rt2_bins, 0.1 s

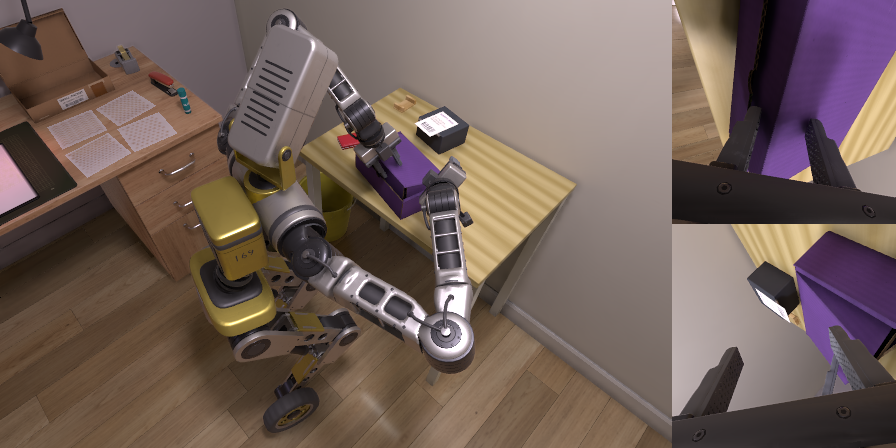R 442 -128 177, 60 66 -45, -61 2 -79, 80. L 394 15 110, 42 -13 -90, 90 1 43, 42. Base. Camera -158 -681 940, 30 56 -77, 87 -49 -1

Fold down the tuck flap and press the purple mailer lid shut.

0 128 128 128 128 128 128 69 127 128 127 128 142 128 123 128 128 128
